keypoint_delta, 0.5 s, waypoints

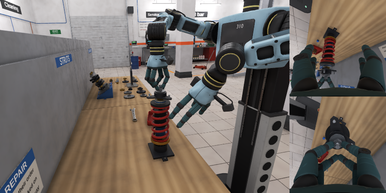R 49 184 697, 0 100 0, -82 0 -57, 13, tips 19 -15 130, 19 14 131, -19 6 128, -19 -5 128. L 138 235 511, -35 86 38, -73 0 -68, 112, tips 19 66 131, 19 -66 131, -19 -66 131, -19 66 131. Base. Camera 1264, -1 31 95, 100 3 0

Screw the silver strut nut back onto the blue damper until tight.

R522500499489499470512500532t500515494i500477489m500488494r500513493 L500500500t500500500i500500499m500500500r500501499 B500500500
